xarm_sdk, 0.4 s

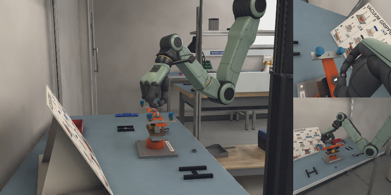R 475 357 176, 0 0 -100, 53 85 0, 4, tips 22 39 128, 25 69 131, 8 54 76, -13 51 67. Base. Camera 414 1386 389, 9 -98 -17, -100 -9 -1
arm.set_servo_cartesian([475.4, 356.7, 175.9, -179.9, 0.0, 147.9])
arm.set_gripper_position(27)
arm.move_thumb(22.4, 38.8, 128.2)
arm.move_index(24.6, 69.4, 130.9)
arm.move_middle(7.9, 53.6, 76.1)
arm.move_ring(-13.4, 50.7, 67.4)
base.move(0.0, 0.0, 0.0)

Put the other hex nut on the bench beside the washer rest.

arm.set_servo_cartesian([439.3, 379.9, 194.5, -179.9, -0.1, 135.5])
arm.set_gripper_position(0)
arm.move_thumb(23.3, 45.0, 125.8)
arm.move_index(26.1, 62.9, 127.5)
arm.move_middle(7.9, 53.7, 76.0)
arm.move_ring(-13.4, 50.7, 67.3)
